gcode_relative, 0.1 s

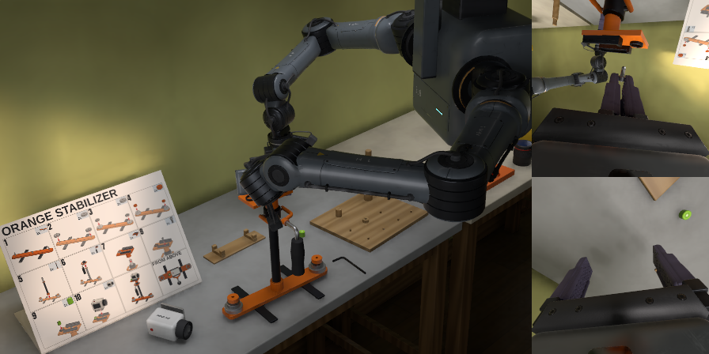R 395 -309 104, 0 0 -100, 0 100 0, 94. L 516 132 360, -6 -91 -41, 100 -5 -3, 9. Base. Camera 671 1467 1049, -11 -88 -46, -99 16 -6

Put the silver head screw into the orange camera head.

T2 G91 G1 X-10.0 Y-19.6 Z-6.4 A-4.0 B-0.3 C0.0 S6.2
